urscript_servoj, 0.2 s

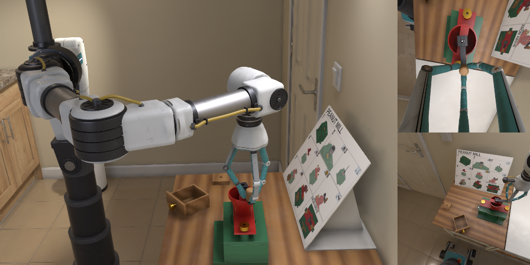R joints 91 61 -91 93 -88 88 -127, 526 -302 198, 1 5 -100, 93 -36 -1, 16, tips 0 -15 198, 13 7 200, -12 7 199. Torso joints 464. Camera 430 -1231 779, -2 92 -40, 100 0 -6
servoj([1.5807, 1.0659, -1.5882, 1.6158, -1.5393, 1.5289, -2.2188])
rq_move(232)
set_thumb([0.000, -0.015, 0.198])
set_index([0.013, 0.007, 0.200])
set_middle([-0.012, 0.007, 0.199])
set_torso([0.464])

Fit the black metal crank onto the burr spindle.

servoj([1.5772, 1.0678, -1.5885, 1.6178, -1.5399, 1.5235, -2.2189])
rq_move(225)
set_thumb([0.001, 0.007, 0.190])
set_index([-0.020, -0.012, 0.183])
set_middle([0.018, -0.010, 0.184])
